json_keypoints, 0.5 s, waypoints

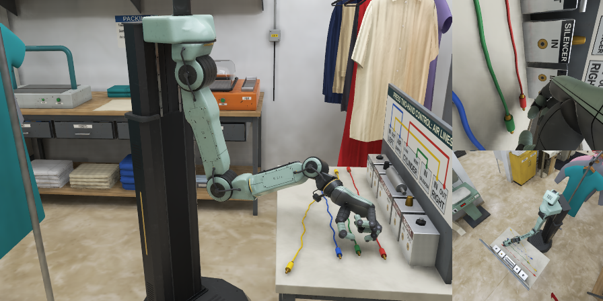R 666 72 40, 45 -64 -62, 82 58 0, 12, tips 23 34 128, 23 79 131, 8 52 89, -13 49 80. Base. Camera 1097 -962 707, -64 69 -34, 74 67 -2
{"arm": {"points": [612.4, 149.2, 114.5, 652.9, 62.9, 39.8, 679.5, 81.7, 39.7], "thumb": [22.5, 34.1, 128.3], "index": [23.1, 79.0, 130.6], "middle": [8.2, 52.4, 89.5], "ring": [-13.1, 48.6, 80.0]}, "base": [0.0, 0.0, 0.000]}

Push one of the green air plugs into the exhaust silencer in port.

{"arm": {"points": [610.1, 148.9, 102.4, 650.9, 63.0, 27.6, 677.4, 81.8, 27.4], "thumb": [22.6, 34.0, 128.4], "index": [23.3, 78.7, 130.2], "middle": [7.3, 52.4, 89.2], "ring": [-13.1, 48.6, 80.2]}, "base": [0.1, 0.0, 0.000]}
